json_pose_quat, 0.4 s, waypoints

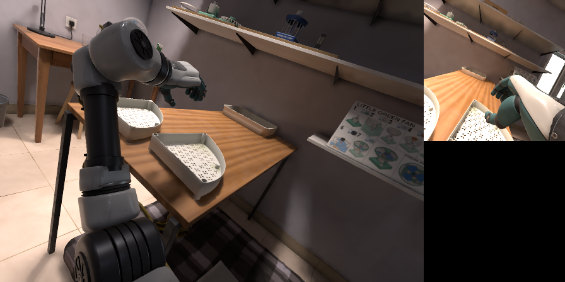R 722 -405 963, 31 -61 -73, 2 -77 64, 40, tips 15 19 124, 21 74 126, 4 75 126, -13 75 122, -28 77 109. Base. Head -49 1. Camera 318 -70 1073, 56 -75 -35, -65 -66 38
{"arm": {"position": [0.722, -0.405, 0.963], "rotation": [0.337, 0.929, 0.061, 0.143], "gripper": 0.040, "thumb": [0.015, 0.019, 0.124], "index": [0.021, 0.074, 0.126], "middle": [0.004, 0.075, 0.126], "ring": [-0.013, 0.075, 0.122], "little": [-0.028, 0.077, 0.109]}, "base": [0.000, 0.000, 0.000], "head": [-0.848, 0.017]}

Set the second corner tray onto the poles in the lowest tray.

{"arm": {"position": [0.745, -0.398, 0.822], "rotation": [0.157, 0.980, 0.120, 0.019], "thumb": [0.015, 0.019, 0.125], "little": [-0.027, 0.077, 0.109]}}
